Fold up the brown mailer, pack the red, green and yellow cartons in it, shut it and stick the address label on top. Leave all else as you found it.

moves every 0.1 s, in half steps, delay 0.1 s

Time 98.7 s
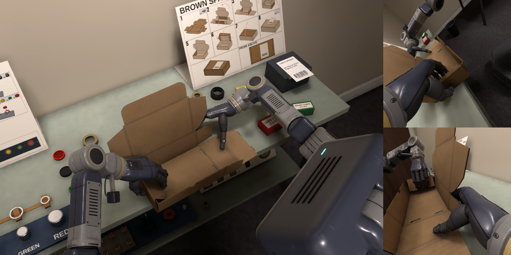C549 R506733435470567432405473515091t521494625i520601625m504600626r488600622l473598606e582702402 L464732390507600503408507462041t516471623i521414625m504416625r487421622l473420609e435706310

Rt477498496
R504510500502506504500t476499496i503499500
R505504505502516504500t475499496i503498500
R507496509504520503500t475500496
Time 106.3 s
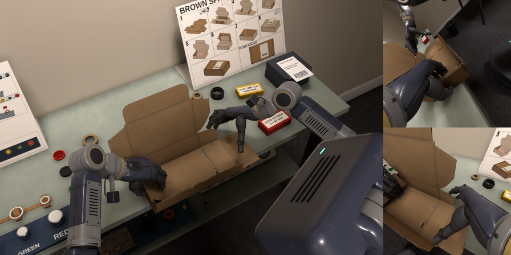C549 R519723430462581455437512577096t515478617i521616618m504627611r488613619l472610598e618706390 L464732390506600502408506462038t515470623i521416625m503418626r487421622l473420609e435706310

R496506519491490493500t500505503
R496506513491492495500i500499501m500499501r500507496l499508493
R497504506493496495500t500509502i500492504m500495503r500507496l500508494
R500502500498498496500t500499500i500493505m500492507r500498501l500499501
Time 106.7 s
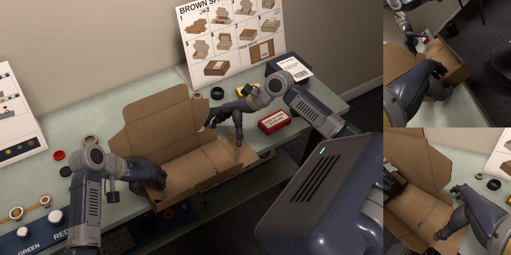C549 R518725434470579446432522570096t515485621i521617617m504627611r488616616l472612597e611701397 L464732390506600502408506462038t515469623i521416625m503418626r487421622l473420609e435706310

R510502485t500498500i500492506m500489509r500495503e511498495
R519502471i500499501m500489508r500495503e524506485
R520500465t500501501i500496502m500489507r500498501e524512483
R515500462t500514504i500493503m500498500r500498501l500499501e520514483
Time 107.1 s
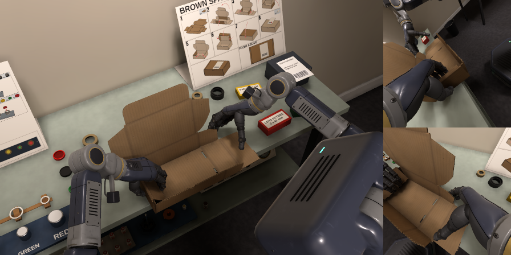C549 R521725429471579446432522570096t515483621i521612621m504613621r488611619l472608600e615702394 L464732390506600502408506462038t515469623i521416625m503418626r487421622l473420609e435706310

R511500460t500528505i499485505m500497499e518512484
R507500459t501535503i499481505m500496499
R501500460t500522501i500487503m500497500
R497500464t500477495i501509497m500499503r500501500l500501499
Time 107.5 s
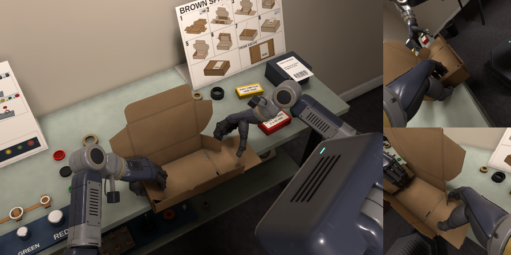C549 R523725422470579446432522570075t516513626i520597625m504610621r488609620l472607601e618704391 L464732390506600502407506463037t515469623i521417625m504417626r487421622l473420609e435706310

R498502472502502502500t499468496i502516496
R498504480507504505500i502516495l499502499
R496504486509508507500i501509497l499504498
R499506490511510509500i501504498
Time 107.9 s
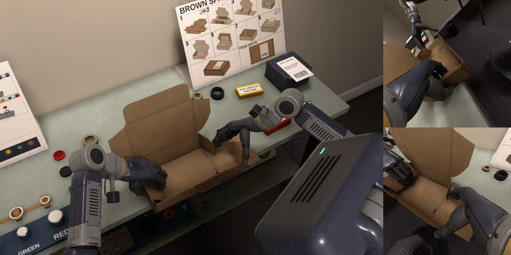C549 R522726417466580451434517573096t515485622i521613621m504610623r488611620l472607600e621709386 L464732390506600502408506462037t515469623i521416626m503417626r487421622l473420609e435706310

R499506492511510509500l500500499
R499506492511508509500i501499500l500499501
R497506492511508509500i501498501
R497506492511508507500i501496502e509518475
